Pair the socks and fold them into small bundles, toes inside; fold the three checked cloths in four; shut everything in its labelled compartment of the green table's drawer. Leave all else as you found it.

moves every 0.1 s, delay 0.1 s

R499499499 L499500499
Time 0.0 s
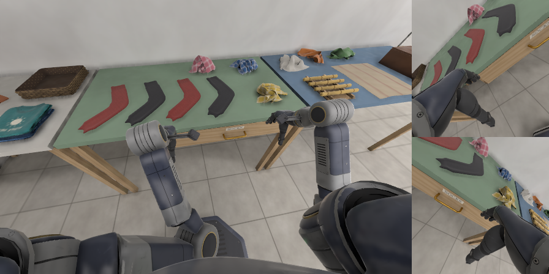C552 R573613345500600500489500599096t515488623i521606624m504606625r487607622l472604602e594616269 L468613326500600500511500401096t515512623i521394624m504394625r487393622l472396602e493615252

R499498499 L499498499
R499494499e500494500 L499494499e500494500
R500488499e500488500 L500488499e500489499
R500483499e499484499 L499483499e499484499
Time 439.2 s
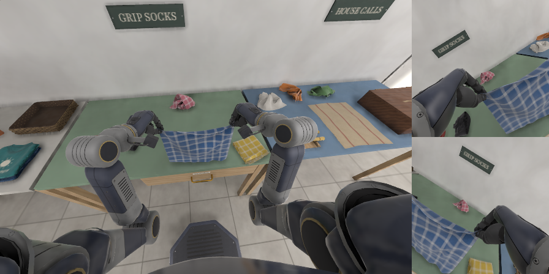C552 R526595342473591530477463590000t514544624i521551626m502548625r487547622l472549610e549630273 L457595335520591536498537407000t516458625i522450626m508449627r487453622l472451609e449630261

R501483498495499500500 L502484498494501499500
L501492498
R500497498
hold
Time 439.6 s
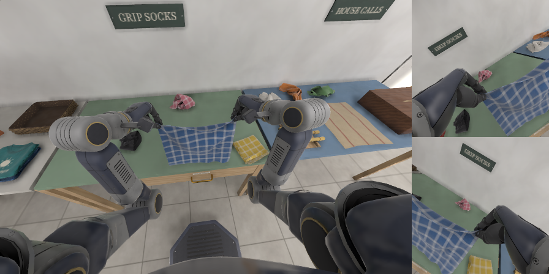C552 R526589342472593524476469592000t514544624i521551626m502548625r487547622l472549610e549624287 L457589334522593530497531405000t516458625i522450626m509449627r487453622l472451609e450623276

hold
hold
hold
R500500499
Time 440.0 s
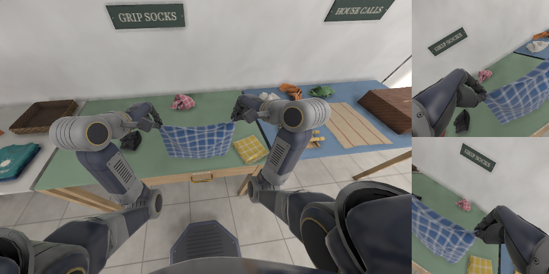C552 R526589342472593524476469592000t514544624i521551626m502548625r487547622l472549610e549624288 L457589334522593530497531405000t516458625i522450626m509449627r487453622l472451609e450623276

hold
hold
hold
hold
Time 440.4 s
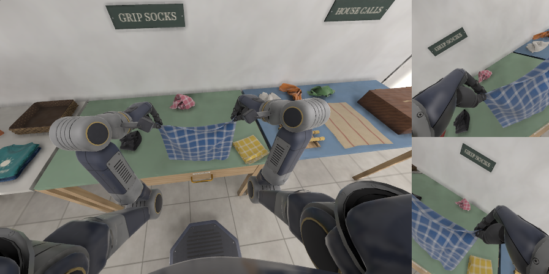C552 R526589342472593524476469592000t514544624i521551626m502548625r487547622l472549610e549624288 L457589334522593530497531405000t516458625i522450626m509449627r487453622l472451609e450623276

hold
hold
hold
hold
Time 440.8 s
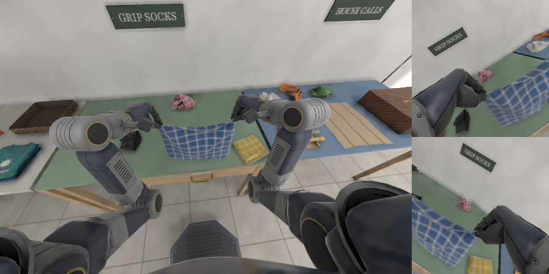C552 R526589342472593524476469592000t514544624i521551626m502548625r487547622l472549610e549624288 L457589334522593530497531405000t516458625i522450626m509449627r487453622l472451609e450623276

hold
hold
hold
hold
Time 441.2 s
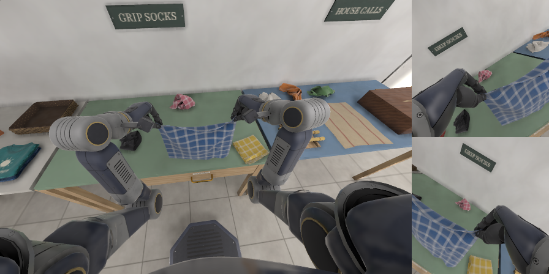C552 R526589342472593524476469592000t514544624i521551626m502548625r487547622l472549610e549624288 L457589334522593530497531405000t516458625i522450626m509449627r487453622l472451609e450623276

hold
hold
hold
hold
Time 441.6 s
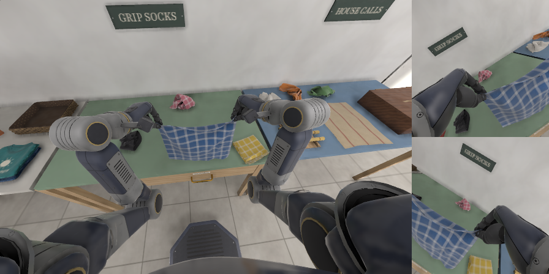C552 R526589342472593524476469592000t514544624i521551626m502548625r487547622l472549610e549624288 L457589334522593530497531405000t516458625i522450626m509449627r487453622l472451609e450623276

hold
hold
hold
hold
R501500492499500500500 L500500492
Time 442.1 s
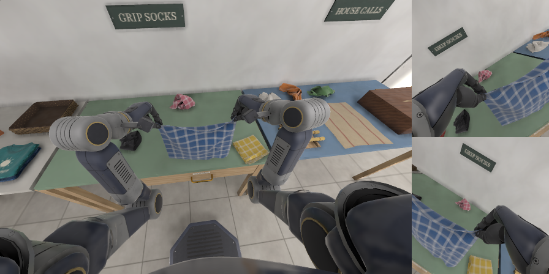C552 R526589342472593524476469592000t514544624i521551626m502548625r487547622l472549610e549624288 L457589334522593530497531405000t516458625i522450626m509449627r487453622l472451609e450623276

R502500485 L501500485499500500500
R504500478499500500500 L502501478
R505502475499500499500e506503495 L502502474499500500500e495504494
R504503476498500499500e517503493 L501503475e474504493
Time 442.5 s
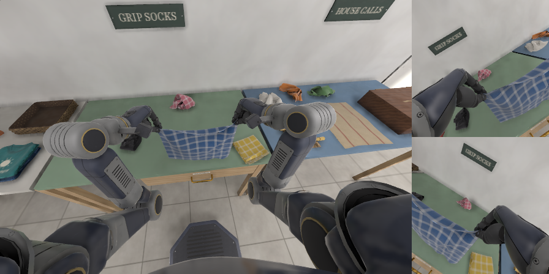C552 R527589337472593523476470592000t514544624i521551626m502548625r487547622l472549610e549624286 L458589329522593529497530405000t516458625i522450626m509449627r487453622l472451609e450624275

R503504479e524503492 L501504479498500500500e459503491
R502506484e517504489 L500507484498500500500e471504489
R501508489499500500500e505506487 L501509489e491506486
R501512492e498509480 L501512492e502509479
